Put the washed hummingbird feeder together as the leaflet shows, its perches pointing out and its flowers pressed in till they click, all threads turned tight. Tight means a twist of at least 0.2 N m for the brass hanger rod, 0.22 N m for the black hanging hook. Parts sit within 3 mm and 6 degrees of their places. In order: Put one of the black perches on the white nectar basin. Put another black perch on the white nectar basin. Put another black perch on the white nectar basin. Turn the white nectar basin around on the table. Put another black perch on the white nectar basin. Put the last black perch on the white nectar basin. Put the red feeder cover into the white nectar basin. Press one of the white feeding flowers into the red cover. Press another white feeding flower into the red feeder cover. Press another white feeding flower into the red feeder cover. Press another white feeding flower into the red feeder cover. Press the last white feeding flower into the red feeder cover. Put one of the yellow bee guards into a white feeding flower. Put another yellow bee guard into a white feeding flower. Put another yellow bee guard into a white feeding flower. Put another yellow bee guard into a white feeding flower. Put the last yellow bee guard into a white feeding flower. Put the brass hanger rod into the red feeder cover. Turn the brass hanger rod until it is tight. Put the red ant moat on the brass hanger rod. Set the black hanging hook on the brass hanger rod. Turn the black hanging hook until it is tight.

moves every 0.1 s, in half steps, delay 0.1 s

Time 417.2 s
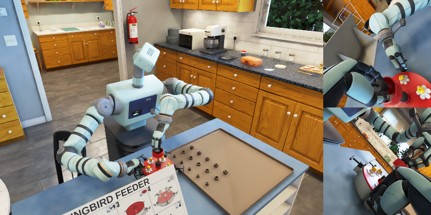C527 R475677440533591527570458558000t518537568i514541605m505537563e390664455 L496651450500600500551499586018t513477605i520445606m505447605e558623521

L499498502500586500500
L499498504500586500500
L499498504500586500500
L500498503500584500500
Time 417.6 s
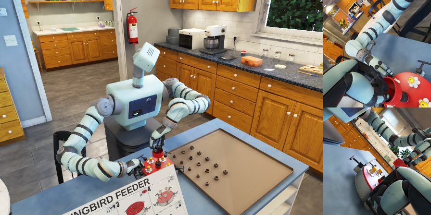C527 R475677440533591527570458558000t518537568i515540604m505537563e390664455 L496651450500600501593500537018t514477605i520445606m505447605e549628516

Ri500501500 L500498503498580499500
L499498504498550499500
L499498504t499489497
hold
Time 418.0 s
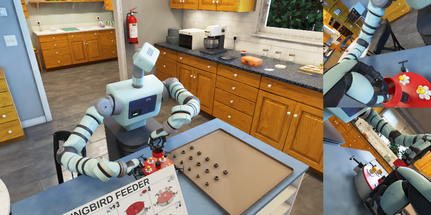C527 R475677440533591527570458558000t518537568i515539604m505537563e390664455 L496651449499600500600501491018t514477605i520445606m505447605e538626512

hold
hold
Ri500502501
Ri500501501
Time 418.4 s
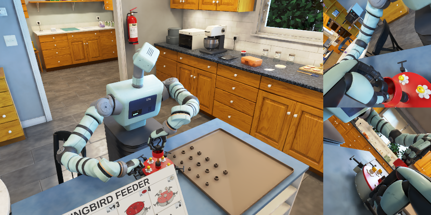C527 R475677440533591527570458558000t518537568i515539604m505537563e390664455 L496651449500600500600500491018t513477605i520445606m505447605e538626512

L502498504
hold
hold
Lt500494498i499504499m500502499
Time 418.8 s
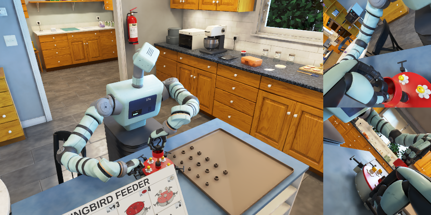C527 R475677440533591527570458558000t518537568i515540604m505537563e390664455 L496651449500600500600500491018t513477605i520445606m505447605e538626512

Lt500499500i500501500m500501500
Lt500501500i500499500m500499500
Lt500502500i500498500m500498500
Lt500502500i500498500m500498500
Lt500503500i500497500m500497500
Lt500507500i500492499m500491500
L501496506
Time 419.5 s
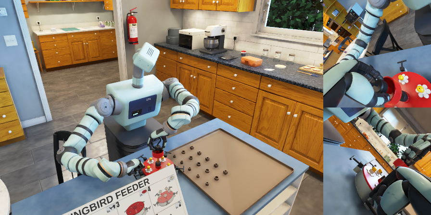C527 R475677440533591527570458558000t518537568i515540604m505537563e390664455 L496651449500600500600500491031t513483605i521438605m505439605e538626512

hold
hold
Li499500500
hold
L501496506500478500500
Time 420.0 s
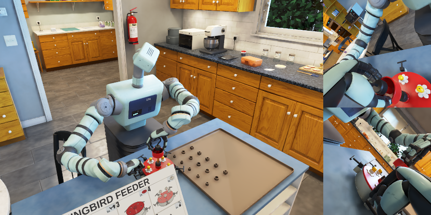C527 R475677440533591527570458558000t518537568i515540604m505537563e390664455 L496651449500600500600500491038t513486605i520435605m505436605e538626512

L502496507500438500500
L505496506500412500500
L502496507499404502500
L499496504499402502500
